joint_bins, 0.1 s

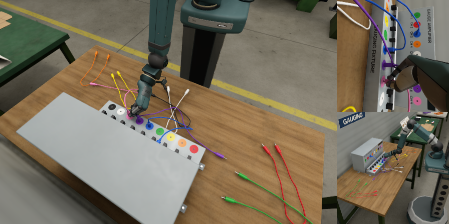R joints 12 52 114 -46 -52, 643 -138 892, 40 -57 -72, 88 46 13, 0, tips 14 37 124, 17 55 126, 7 45 64. Torso joints 709. Camera 929 135 1447, -51 -20 -83, -35 94 -1

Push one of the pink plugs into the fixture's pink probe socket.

128 128 128 128 128 0 128 128 128 128 128 128 128 128 130 128
